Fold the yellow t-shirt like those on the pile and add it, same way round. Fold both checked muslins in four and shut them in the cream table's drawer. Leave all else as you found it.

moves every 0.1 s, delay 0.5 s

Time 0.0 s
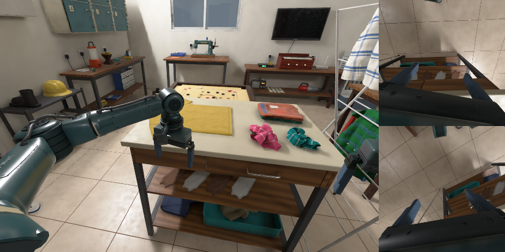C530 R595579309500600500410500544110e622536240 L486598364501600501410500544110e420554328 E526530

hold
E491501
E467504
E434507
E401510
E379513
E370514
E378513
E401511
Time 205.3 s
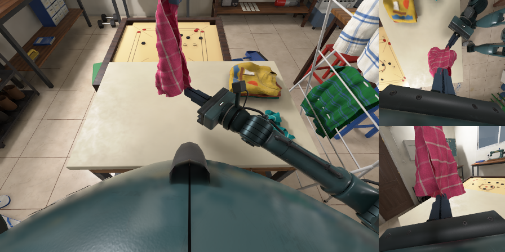C555 R497588343425504566566500575001e598595262 L491535351500600500464500407002e435497304 E500555

R503500497500493500500 L496502497499498497500
R504500496500488500500 L493504495499497495500
R505500495500486500500 L492505494499497494500
R507499494500485500500 L491505493499497494500
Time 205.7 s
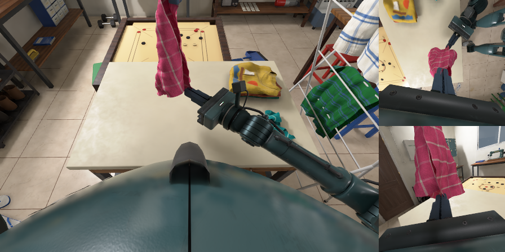C555 R497588343425504566566500575001e598595262 L491535351500600500464500407002e435497304 E500555

R508500494500485500500 L491505492498497494500
R509499494500485499500 L491505492498497493500
R508498494499485497500 L490506492499497493500e476503494
R508498494499485496500 L489507492499497494500
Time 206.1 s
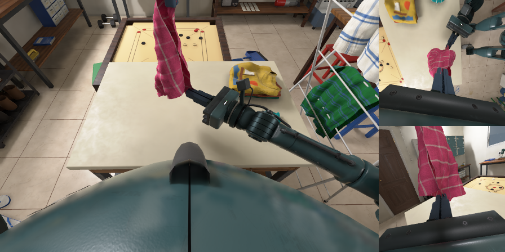C555 R498588341415503553553500585001e607583270 L489536349507600499467502406002e428498304 E500555

R509497494499485496500 L489507492498497494500
R509497494499486495500 L489507492498497493500
R509497494499487493500 L489508492499497493500
R508495494499489490500 L489509492499497493500
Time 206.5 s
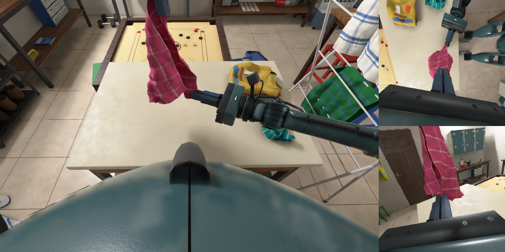C555 R502587338406505533533500594001e613564280 L484539346517599498472503404002e417500302 E500555

R509495494500492488500e500463508 L489510491498497493500
R509494494500493487500e499465506 L489511491498497493500
R508494494499493487500e498467505 L489511491499496494500e488507496
R507494495499495486500 L490510492499496494500
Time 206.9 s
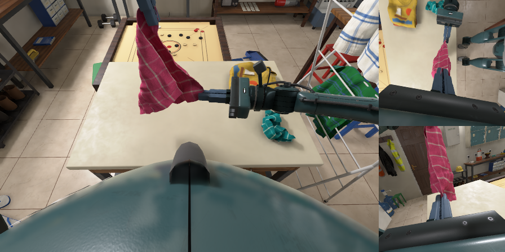C555 R506586336402513512512500599001e614550286 L479542342527596497476503403002e406504299 E500555

R507493495500497485500 L491511492499497493500
R506493495500499485500 L491512492499497493500
R506493495500500485500 L492511492499497494500
R506493496500500485500e493468498 L492511492499497494500
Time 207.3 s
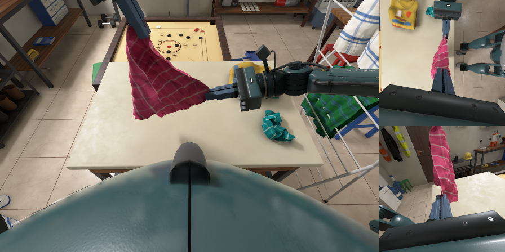C555 R510583333405532501501500600001e614535288 L475547338537593496482503402002e397509295 E500555

R506493496500500485500e492472498 L493511492499497494500
R504493495500500485500e490472498 L494511492499497494500
R504494495500500485500e487472499 L494511492499498495500
R503494495500499485500e486473499 L495511493499498495500
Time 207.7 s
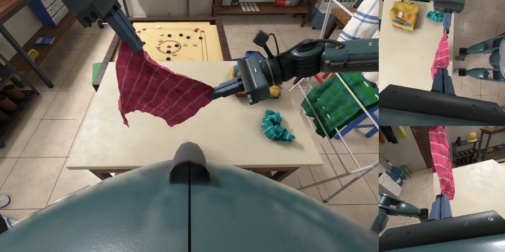C555 R513580331415552499499500600001e612518288 L471552335546589497487504401002e388514290 E500555

R503493496500499485500e486475499 L495510493498497494500
R503494495500500485500e484476499 L495510493498497494500
R503494495500500485500e483477499 L496511492499497494500
R502494495500500485500e483480500 L496510492499497494500
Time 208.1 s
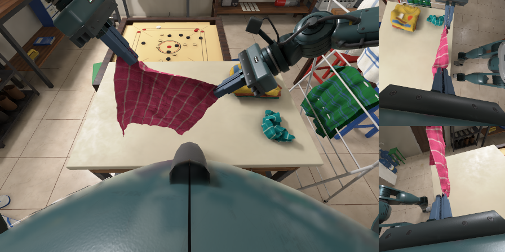C555 R516577329429570499499500600001e607506287 L468557331554584498491503400002e382520284 E500555

R502494495501500485500e483483501 L496510492499497494500
R502494495501500485500e483485501 L497510492499497494500
R502494495500500486500e482487502 L497509493499497494500
R501495497500500489500e486491502 L497507495499498496500
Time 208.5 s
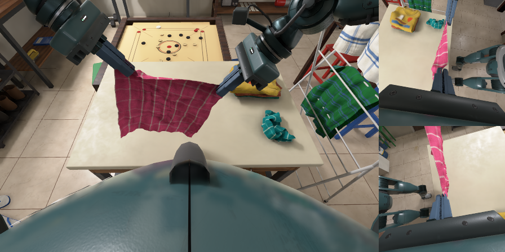C555 R517574327447585499498500600001e600495287 L466561328562579499495502400002e377524279 E500555

R501497498500500492500e490495502 L498505496499499497500
L499502498500499499500
hold
hold
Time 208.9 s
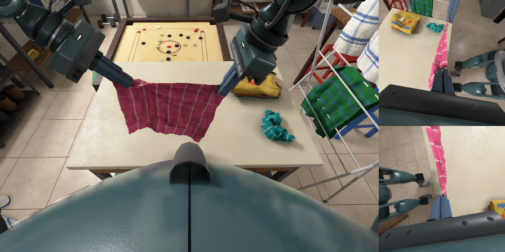C555 R518572325467594500499500600001e593489287 L465566324569572500500500400002e373529273 E500555

hold
R500500500500500499500
hold
hold
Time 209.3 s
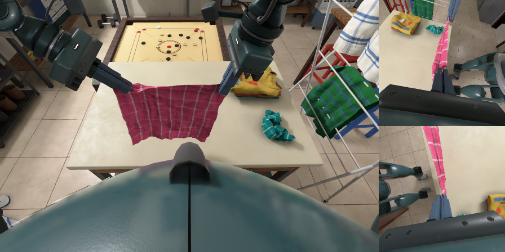C555 R518571324474596500499500600001e590487288 L464567323571571501501500400002e372530271 E500555

hold
hold
hold
hold
